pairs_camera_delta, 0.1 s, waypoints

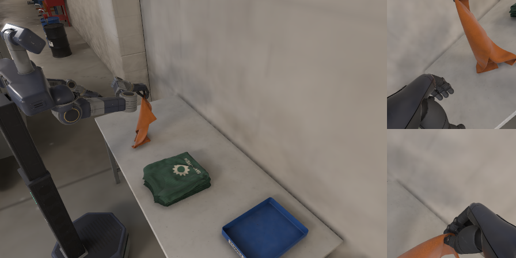R -334 -224 1776, 27 63 73, 72 -63 28, 0, tips 15 41 125, 22 52 126, 2 49 125, -13 47 122, -28 49 109. L -701 -167 1904, 9 78 61, -92 31 -25, 63, tips 15 -8 124, 21 -86 125, 4 -86 125, -12 -87 122, -28 -88 109. Base. Camera 1231, -1 -81 -59

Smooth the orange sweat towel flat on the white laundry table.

R: position x=+20 y=+12 z=+34 rotation rx=+0.3 ry=-0.6 rz=-0.4 thumb thumb_x=+5 thumb_y=+37 thumb_z=-20 index index_x=-3 index_y=-23 index_z=-11 middle middle_x=+3 middle_y=-10 middle_z=-5 ring ring_x=+0 ring_y=+0 ring_z=+0 little little_x=+0 little_y=+0 little_z=+0 | L: position x=+4 y=+9 z=+4 rotation rx=+0.6 ry=+0.4 rz=-0.5 grip=-1 thumb thumb_x=+0 thumb_y=+0 thumb_z=+0 index index_x=+0 index_y=-1 index_z=+0 middle middle_x=+0 middle_y=-2 middle_z=+0 ring ring_x=+0 ring_y=+0 ring_z=+0 little little_x=+0 little_y=+0 little_z=+0 | base forward=+0 left=+0 turn_left=+0.0
